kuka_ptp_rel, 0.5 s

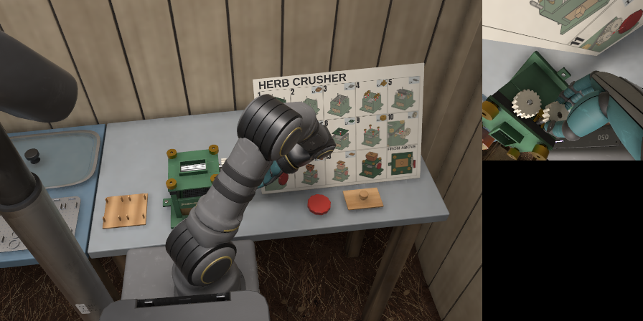R joints 58 32 15 112 27 78 30, 335 -78 100, -4 100 -1, 0 -1 -100, 25, tips 13 18 104, 18 55 105, 3 57 105. Torso joints 531. Base. Camera -373 -85 956, 66 0 -75, -6 -100 -5

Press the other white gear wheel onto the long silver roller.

PTP_REL {A1 0.58, A2 1.58, A3 -0.98, A4 -3.10, A5 -1.13, A6 1.99, A7 -0.27}
GRIP(11.1)
SET_thumb({thumb_x -0.8, thumb_y -7.7, thumb_z 4.0})
SET_index({index_x 0.3, index_y 4.9, index_z 2.9})
SET_middle({middle_x -0.1, middle_y 1.8, middle_z 1.8})
